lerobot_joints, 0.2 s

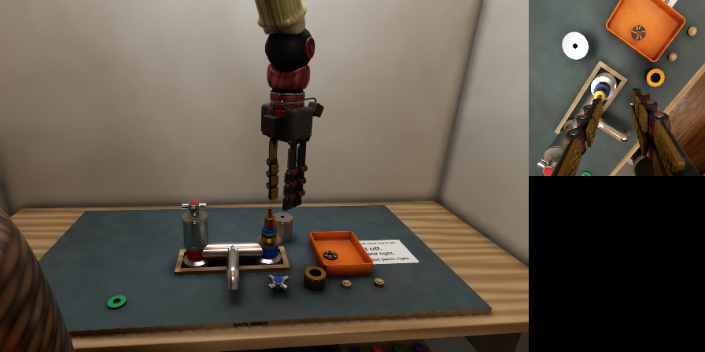R joints 24 34 33 79 1 34 -165, 605 -246 188, 2 0 -100, -64 -77 -1, 41. Torso joints 417. Base. Camera -3 -287 448, 93 12 -34, 14 -99 3
{"j1.pos": 23.6, "j2.pos": 33.6, "j3.pos": 33.0, "j4.pos": 78.8, "j5.pos": 0.9, "j6.pos": 33.5, "j7.pos": -164.8, "grip.pos": 31, "t1.pos": 417.1, "forward.pos": 0.0, "left.pos": 0.0, "turn_left.pos": 0.0}

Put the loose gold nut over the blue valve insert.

{"j1.pos": 28.6, "j2.pos": 34.9, "j3.pos": 33.7, "j4.pos": 78.5, "j5.pos": 0.9, "j6.pos": 32.4, "j7.pos": -164.8, "grip.pos": 44, "t1.pos": 416.9, "forward.pos": 0.2, "left.pos": 0.0, "turn_left.pos": 0.0}
